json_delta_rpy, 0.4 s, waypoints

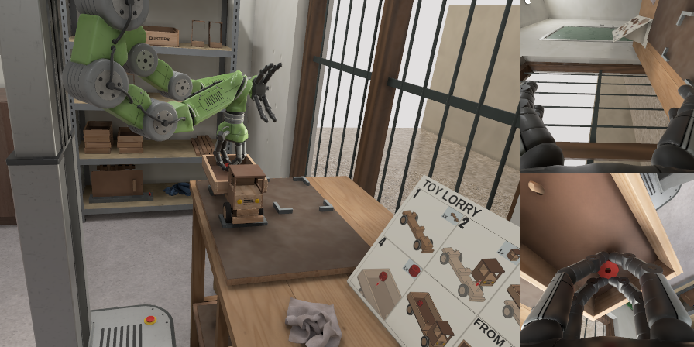R 400 46 909, -2 6 -100, -81 59 6, 0, tips 20 -4 146, 18 10 146, -18 6 146, -18 -4 145. L 589 222 1110, 33 -94 0, 0 0 -100, 126, tips 18 97 130, 18 -97 132, -18 -98 131, -18 98 132. Base. Camera 136 -1144 1364, 28 89 -36, 96 -27 8

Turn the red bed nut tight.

{"right": {"position": {"x": 2.1, "y": -0.6, "z": 0.2}, "rotation": {"roll": -0.3, "pitch": 0.1, "yaw": -51.5}, "thumb": {"thumb_x": -1.8, "thumb_y": 13.2, "thumb_z": -6.5}, "index": {"index_x": 0.0, "index_y": -18.9, "index_z": -9.2}, "middle": {"middle_x": 0.0, "middle_y": -18.2, "middle_z": -9.6}, "ring": {"ring_x": 0.0, "ring_y": 17.7, "ring_z": -9.5}}, "left": {"position": {"x": 0.3, "y": 0.3, "z": -0.4}, "index": {"index_x": 0.0, "index_y": -0.3, "index_z": -0.7}, "middle": {"middle_x": 0.0, "middle_y": 0.7, "middle_z": -0.1}, "ring": {"ring_x": 0.0, "ring_y": -0.1, "ring_z": 0.1}}, "base": {"forward": 0.0, "left": 0.1, "turn_left": 0.0}}
